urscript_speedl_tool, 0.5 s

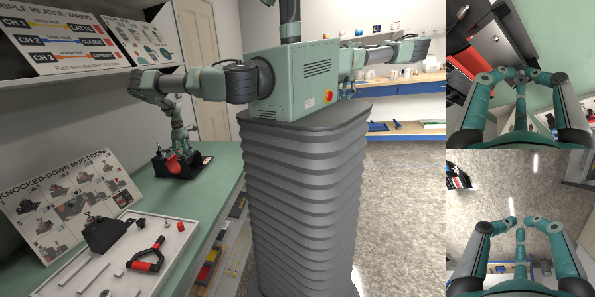R 628 277 1158, 0 100 0, -57 0 82, 14, tips 0 -15 147, 13 8 146, -13 7 146. L -269 410 1009, 0 100 0, 92 0 -40, 18, tips 0 17 146, 15 -8 146, -15 -8 146. Base. Camera 1372, -6 38 92, 99 15 0

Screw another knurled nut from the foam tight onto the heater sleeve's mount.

speedl(in_tool([0.000, 0.000, 0.000, 0.00, 0.00, 0.00]), a=5) # right
rq_move(229) # right
set_thumb([0.000, 0.000, 0.000]) # right
set_index([0.000, 0.000, 0.000]) # right
set_middle([0.000, 0.000, 0.000]) # right
speedl(in_tool([0.000, 0.000, 0.000, 0.00, 0.00, 0.91]), a=5) # left
rq_move(249) # left
set_thumb([0.000, 0.004, 0.002]) # left
set_index([0.006, -0.002, 0.004]) # left
set_middle([-0.002, -0.006, 0.002]) # left
set_base([0.000, 0.000, 0.000])
